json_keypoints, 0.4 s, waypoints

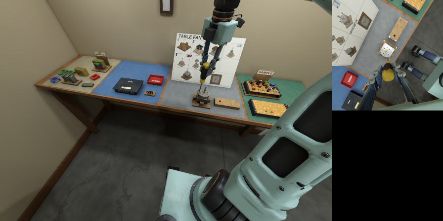R 498 77 238, 2 -1 -100, -70 -71 -1, 31. Base. Camera -6 152 521, 61 14 -78, 22 -98 0
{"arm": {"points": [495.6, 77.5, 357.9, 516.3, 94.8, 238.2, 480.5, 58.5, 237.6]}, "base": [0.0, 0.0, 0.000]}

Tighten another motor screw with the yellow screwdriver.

{"arm": {"points": [495.6, 77.1, 352.5, 504.2, 85.1, 232.7, 492.7, 68.7, 232.4]}, "base": [-0.1, 0.0, 0.000]}
